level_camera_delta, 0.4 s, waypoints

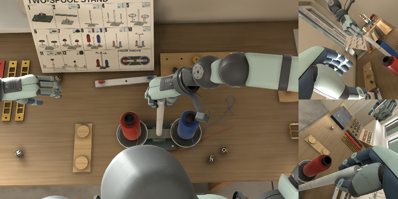R 23 827 296, 1 100 -1, -99 1 11, 12, tips 13 27 104, 21 51 105, 6 51 105, -8 35 48. L -260 798 298, 41 91 10, -88 42 -21, 45, tips 13 -11 105, 18 -68 106, 3 -68 106, -10 -69 102. Base. Camera 1935, -1 94 35, 100 1 0

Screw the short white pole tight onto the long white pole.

R498499500501561501488t500501500i500501500m500501500r500500500 L499500500500500500501t500500500i500500500m500500500r500500500 B500500500
